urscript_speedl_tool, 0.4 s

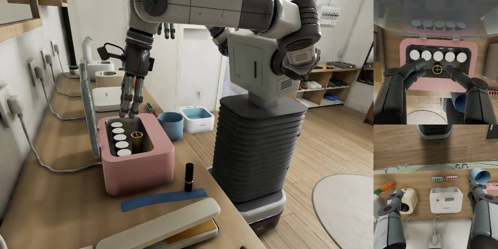R -87 71 949, 0 100 0, 38 0 -93, 126, tips 0 -75 146, 12 74 147, -12 74 147. L -138 214 503, -22 97 -11, -39 2 92, 39, tips 0 29 145, 12 -28 147, -12 -28 147. Camera 392, 3 45 89, 100 -6 0

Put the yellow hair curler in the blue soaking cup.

speedl(in_tool([0.000, 0.000, -0.001, 0.00, 0.00, 0.00]), a=5) # right
rq_move(0) # right
set_thumb([0.000, 0.000, 0.000]) # right
set_index([0.000, 0.000, 0.000]) # right
set_middle([0.000, 0.000, 0.000]) # right
speedl(in_tool([-0.084, 0.020, 0.112, -0.07, -0.29, 0.18]), a=5) # left
rq_move(174) # left
set_thumb([0.000, 0.000, 0.000]) # left
set_index([0.000, 0.000, 0.000]) # left
set_middle([0.000, 0.000, 0.000]) # left
